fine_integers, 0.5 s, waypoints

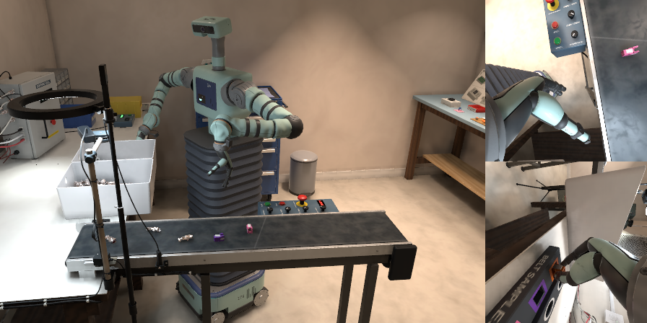R 336 -359 941, 59 -32 -74, 48 88 0, 6, tips 13 26 105, 13 51 106, 5 38 53. L 318 486 1094, 67 12 -73, 73 4 68, 81, tips 13 10 103, 18 -89 104, 3 -89 105. Base. Camera 1045 1649 1754, -54 -74 -39, -81 59 1
33635,-35899,94080,5944,23392,-2294,608,1308,2580,10473,1288,5081,10614,513,3816,5267,31814,48576,109360,17344,18921,8088,8060,1273,1030,10332,1781,-8902,10426,342,-8950,10525,0,0,0

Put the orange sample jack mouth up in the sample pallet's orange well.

33630,-35888,94077,5950,23394,-2288,814,1306,2462,10480,1288,5287,10611,497,3776,5303,31789,48549,109382,17347,18926,8081,8060,1267,1025,10334,1784,-8896,10429,342,-8945,10527,1,-1,3
